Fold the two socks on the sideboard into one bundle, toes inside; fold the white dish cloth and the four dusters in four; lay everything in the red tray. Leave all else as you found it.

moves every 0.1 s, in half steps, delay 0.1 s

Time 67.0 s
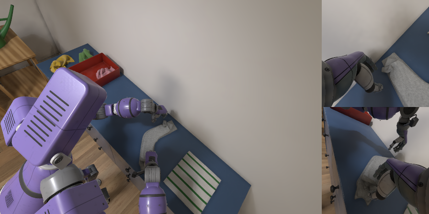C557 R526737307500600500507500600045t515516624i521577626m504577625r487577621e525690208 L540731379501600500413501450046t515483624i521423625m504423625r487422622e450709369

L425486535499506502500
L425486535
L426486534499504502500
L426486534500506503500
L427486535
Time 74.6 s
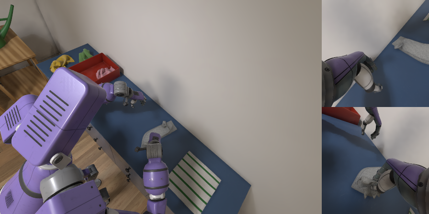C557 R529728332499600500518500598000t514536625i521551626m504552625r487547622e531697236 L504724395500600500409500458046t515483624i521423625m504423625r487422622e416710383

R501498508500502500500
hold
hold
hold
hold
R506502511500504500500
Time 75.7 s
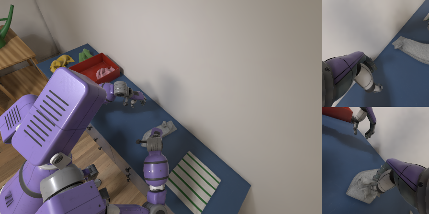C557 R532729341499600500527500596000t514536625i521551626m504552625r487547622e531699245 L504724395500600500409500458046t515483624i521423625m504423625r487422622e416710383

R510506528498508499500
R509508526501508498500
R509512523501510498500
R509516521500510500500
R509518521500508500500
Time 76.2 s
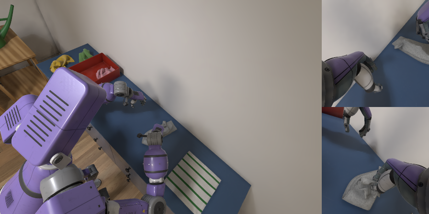C557 R535732348500600500535500594000t514536625i521551626m504552626r487547622e529700252 L504724395500600500409500458046t515483624i521423625m504423625r487422622e416710383

R510520519500508500500
R510520519500510500500
R508518518500510500500
R507518514501508498500
R503520508
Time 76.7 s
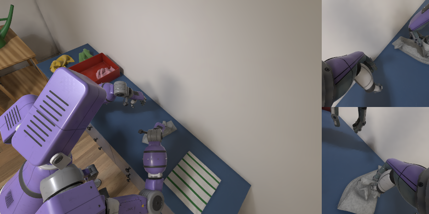C557 R537737353500600500542500591000t514536625i521551626m504552626r487547622e528702256 L504724395500600500409500458046t515483624i521423625m504423625r487422622e416710383

R503520505500504500500
R503518505500504500500
R502512504
hold
R500500500
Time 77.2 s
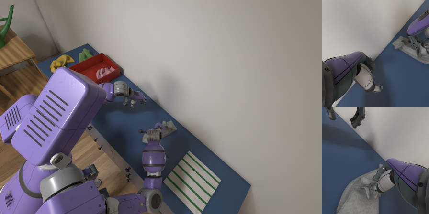C557 R538741354500600500544500590000t514536625i521551626m504552626r487547622e526704258 L504724395500600500409500458046t515483624i521423625m504423625r487422622e416710383

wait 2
Rm500489494
Rt504528488i499487494m500495497r500505501
Rt502505497i500505499m500508499r500511501
Rt501487500i500517501m501517500r499521501
Rt501482500i499519499m501514499r500522501
Rt501480500i499518499m501514500r501514499
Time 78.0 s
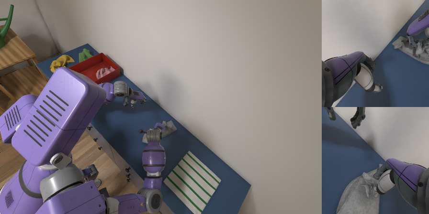C557 R538741354500600500544500590014t515533624i521562626m504563625r487563623e526704258 L504724395500600500409500458046t515483624i521423625m504423625r487422622e416710383

Rt500492500i500507499m500507500r501506499
Rt500499500m500503501
hold
Ri500499500
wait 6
R500490500
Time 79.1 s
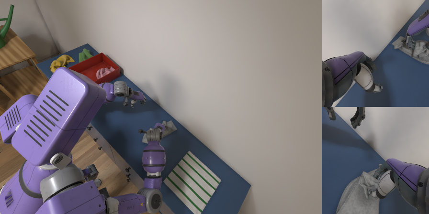C557 R538741354500600500544500590035t515521624i521572625m504572626r488573622e526704258 L504724395500600500409500458046t515483624i521423625m504423625r487422622e416710383

R501478498
R501472498
R501474498
R500474500
R500474500
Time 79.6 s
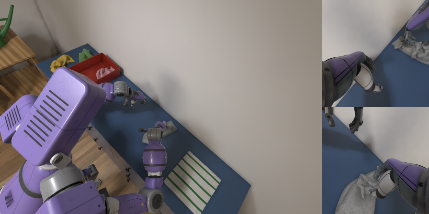C557 R538735354500600500545500590035t515521624i521572625m504572626r488573622e527702258 L504724395500600500409500458046t515483624i521423625m504423625r487422622e416710383

R500474500e511484502
R502474494
R513478466500496500500
R521482439500492500500
R527484423500490500500
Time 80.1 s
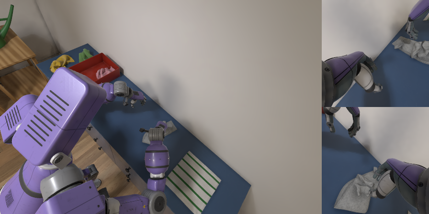C557 R540729349500600500543500590035t515521624i521572625m504572626r488573622e530699256 L504724395500600500409500458046t515483624i521423625m504423625r487422622e416710383

R527484423499488502500
R526486424499488502500
R527484423500490500500
R526484424500490500500
R526484424499488502500
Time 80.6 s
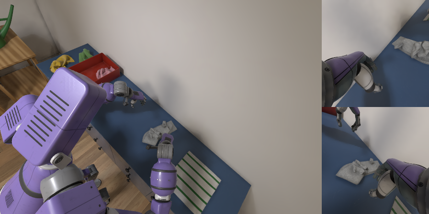C557 R547724326501600500532499595035t515521624i521572625m504572626r488573622e532694231 L504724395500600500409500458046t515483624i521423625m504423625r487422622e416710383

R527484423499488502500
R525486429500490500500
R515492455500494500500
R505498485
R502500501499500502500
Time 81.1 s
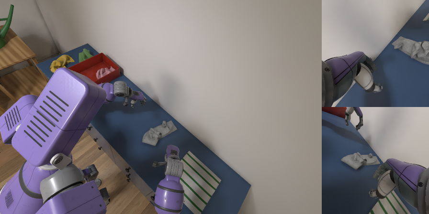C557 R552721312501600500525499597035t515521624i521572625m504572626r488573622e530688217 L504724395500600500409500458046t515483624i521423625m504423625r487422622e416710383

hold
R497502503t500497500i500503500m500504500r500503500
R479512519504500498500
R459522538508502497500e497518513
R451526547510502498500
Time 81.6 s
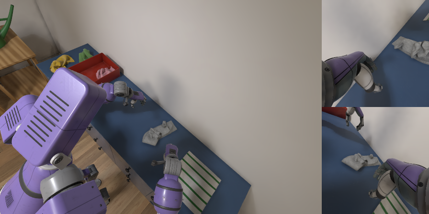C557 R549723315501600502525498597040t515519624i521575625m504575626r488575622e530689218 L504724395500600500409500458046t515483624i521423625m504423625r487422622e416710383

R451526547510500498500
R449526546510500498500
R449526546511502496500
R450526549511502496500
R455526546510500498500
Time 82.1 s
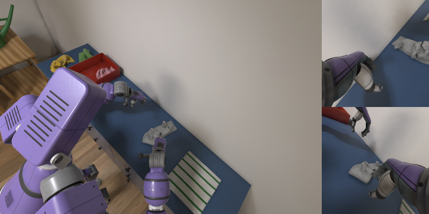C557 R536730328503599511527488596041t515519624i521575625m504576626r488575622e528698225 L504724395500600500409500458046t515483624i521423625m504423625r487422622e416710383

R466532536506500500500
R480536523
R486536519
R489534519
R494526513
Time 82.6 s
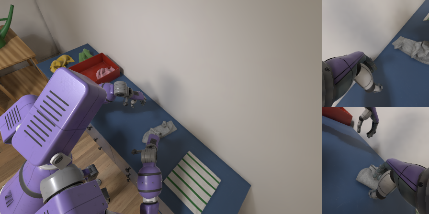C557 R529739336504599515527485595041t515519624i521575625m504576626r488575622e524706232 L504724395500600500409500458046t515483624i521423625m504423625r487422622e416710383

R496520505
R498516499
R500514500
R500514500
R500512500
